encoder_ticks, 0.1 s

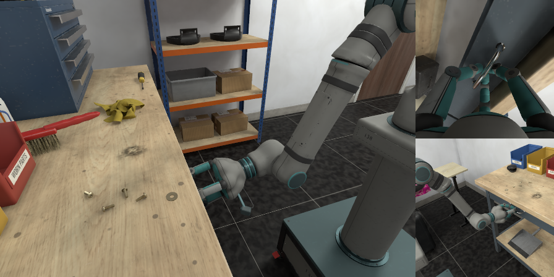R joints 0 29 49 80 0 -55 0, 761 -66 52, 97 0 -23, 23 0 97, 7, tips 0 -15 179, 10 7 180, -11 7 179. Camera 824 381 511, -25 -81 -53, -95 31 -2
2045,2379,2609,2956,2051,1421,2047,7,0,-15,179,10,7,180,-11,7,179

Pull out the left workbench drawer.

2045,2379,2610,2956,2051,1420,2047,0,0,-11,179,5,4,179,-6,4,179
